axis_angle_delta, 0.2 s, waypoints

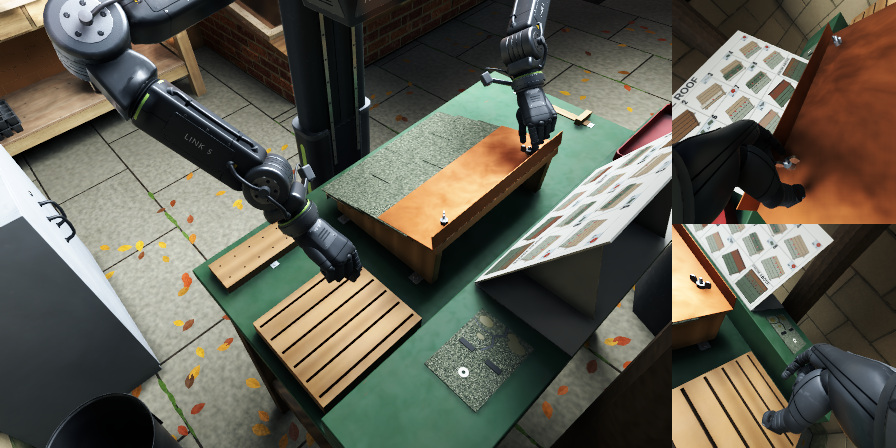R 371 -382 1001, -1 1 -100, 96 29 0, 29, tips 12 10 104, 13 68 105, 5 36 62, -8 34 56, -18 33 50. L 390 147 964, 19 0 -98, -81 57 -16, 28, tips 13 -13 104, 12 -69 105, 5 -37 63, -8 -34 55, -18 -32 50. Base. Camera 724 -628 1625, -53 38 -76, 65 76 -8

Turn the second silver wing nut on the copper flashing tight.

right position: 0.0 0.0 0.0; rotation: 0.16 -0.98 0.08 0.1; thumb: 0.0 0.0 0.0; index: 0.0 0.0 0.0; middle: 0.0 0.0 -0.1; ring: 0.0 0.0 -0.1; little: 0.0 0.0 0.0
left position: -0.4 0.1 0.1; rotation: 0.15 0.12 -0.98 0.5; gripper: 2.6; thumb: 0.0 0.0 0.0; index: 0.1 0.2 0.0; middle: 0.0 0.0 -0.1; ring: 0.0 0.0 0.0; little: 0.0 0.0 0.0
base: 0.0 0.0 0.0
